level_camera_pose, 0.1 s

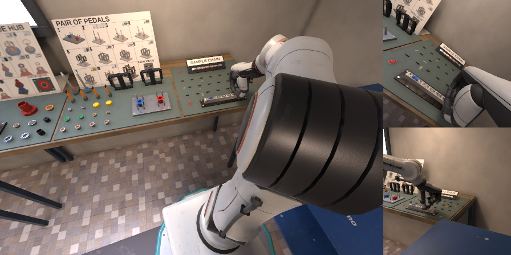R 196 484 584, 1 100 4, -24 -3 97, 0, tips 24 56 154, 26 75 156, 9 61 100, -14 57 90, -30 56 80. Base. Camera 510, -1 78 62, 100 1 0
R549621396501600504476497597000t500500500i500500500m500500500r500500500l500500500 B500500500

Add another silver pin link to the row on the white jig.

R549621396500600504483496598000t500503499i500498499r500501501l500499499
